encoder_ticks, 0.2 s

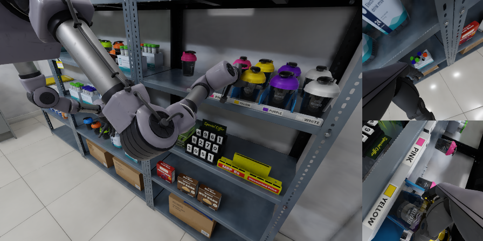R joints -4 45 106 5 -24 -41, 572 -522 1334, 72 -65 -24, 67 74 -1, 96, tips 15 -12 123, 26 105 124, 5 107 126, -16 106 122, -39 100 104. L joints 0 -3 63 -11 -56 14, 330 263 858, -50 0 -87, -85 -18 49, 96, tips 15 12 123, 26 -105 124, 5 -106 125, -16 -106 122, -40 -102 103. Torso joints 762. Base. Camera -136 -672 1529, 71 49 -50, 58 -81 3
2002,2560,3251,2110,1777,1577,96,15,-12,123,26,105,124,5,107,126,-16,106,122,-39,100,104,2046,2014,2763,1921,1407,2208,96,15,12,123,26,-105,124,5,-106,125,-16,-106,122,-40,-102,103,762,0,0,2048

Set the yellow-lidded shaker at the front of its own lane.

1979,2572,3274,2074,1770,1625,96,15,-12,123,26,105,125,5,107,126,-16,105,122,-39,102,104,2046,2014,2763,1921,1407,2208,96,15,12,123,26,-105,124,5,-106,125,-16,-106,122,-40,-102,103,762,0,0,2048
